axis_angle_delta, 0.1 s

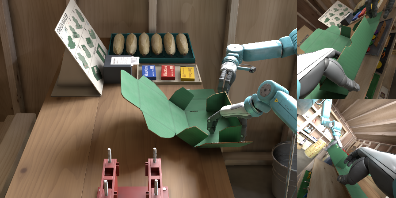R 378 -179 34, 26 63 -73, 29 67 68, 44, tips 15 17 124, 21 76 125, 4 77 125. L 405 57 11, 9 -4 -99, -89 45 -10, 83, tips 16 4 125, 21 -95 125, 4 -94 124. Base. Camera 668 1201 772, -1 -88 -48, -100 1 0

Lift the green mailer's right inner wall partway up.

right position: 0.1 0.2 -1.7; rotation: 0.80 -0.40 -0.44 3.4; gripper: 4.4; thumb: 0.0 0.0 0.0; index: 0.0 -0.1 0.0; middle: 0.0 0.0 0.0
left position: -0.1 0.2 -0.9; rotation: 0.36 0.93 0.04 2.2; gripper: 8.2; thumb: 0.0 0.0 0.0; index: 0.0 0.0 0.0; middle: 0.0 0.3 0.2
